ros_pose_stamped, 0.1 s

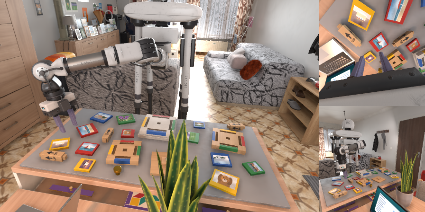R 776 -260 148, -1 19 -98, -92 39 8, 42. Base. Camera 1337 178 568, -88 -13 -46, -16 99 3
pose: {position: {x: 0.7759, y: -0.2602, z: 0.1476}, orientation: {x: -0.545, y: 0.833, z: 0.082, w: 0.050}}
gripper: {position: 0.0417}
base: {forward: 0.0000, left: 0.0000, turn_left: 0.000}

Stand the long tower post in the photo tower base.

pose: {position: {x: 0.7761, y: -0.2602, z: 0.1475}, orientation: {x: -0.545, y: 0.833, z: 0.082, w: 0.050}}
base: {forward: 0.0084, left: -0.0168, turn_left: -0.001}
